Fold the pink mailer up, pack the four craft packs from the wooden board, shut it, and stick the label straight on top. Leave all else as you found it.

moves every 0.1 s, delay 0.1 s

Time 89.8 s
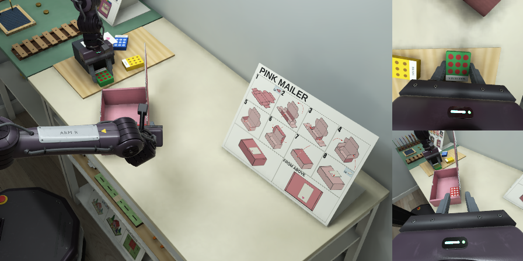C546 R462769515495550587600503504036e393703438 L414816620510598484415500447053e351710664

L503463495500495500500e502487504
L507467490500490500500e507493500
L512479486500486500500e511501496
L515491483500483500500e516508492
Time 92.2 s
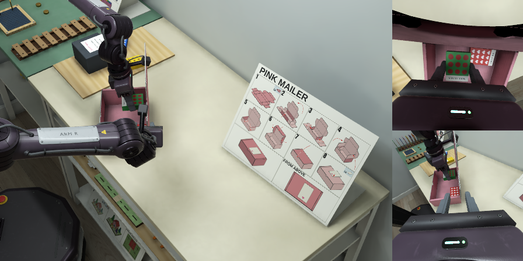C546 R462769514495550587600503504036e393703438 L447800570519598502509500400053e389719626

hold
hold
L501514501
L503529501
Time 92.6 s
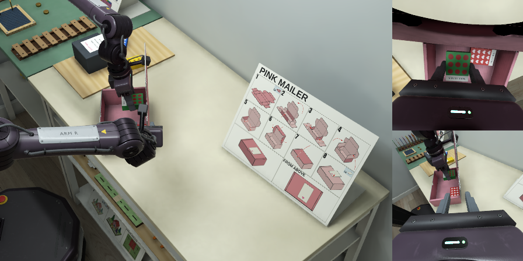C546 R462769515495550587600503504036e393703438 L447800570519598502509500400053e389719626

L502534501
L500530501
L498523501
L498516501500500499510
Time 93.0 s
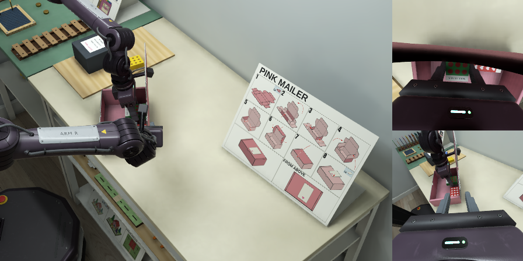C546 R462769515495550587600503504036e393703438 L448813570518598502509500400053e387723623

L499507500
hold
L499500501
hold
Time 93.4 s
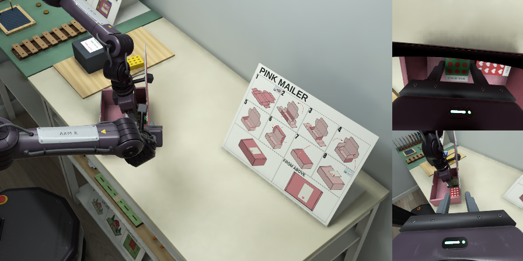C546 R462769515495550587600503504036e393703438 L448817570519598502509500400063e387725622

hold
hold
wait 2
L498499502
hold
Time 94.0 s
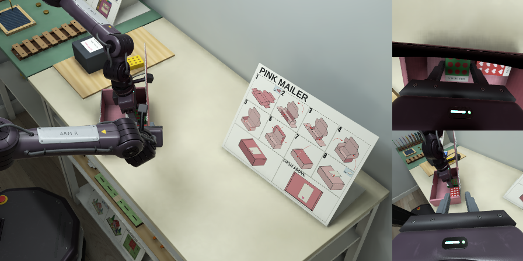C546 R462769515495550587600503504036e393703438 L448817570519598502509500400063e387725622

hold
hold
L498483500
L497466500e505488507
